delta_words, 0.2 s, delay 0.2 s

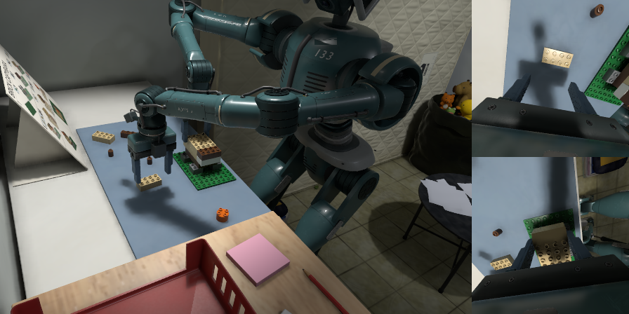R -63 568 958, 0 100 2, 86 -1 51, 62. L -156 579 763, 0 100 0, 80 0 60, 75. Base. Camera 659, 6 55 83, 99 -11 0

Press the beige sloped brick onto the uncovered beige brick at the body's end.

R open 12 L right 0 tipaway 0 B500500500
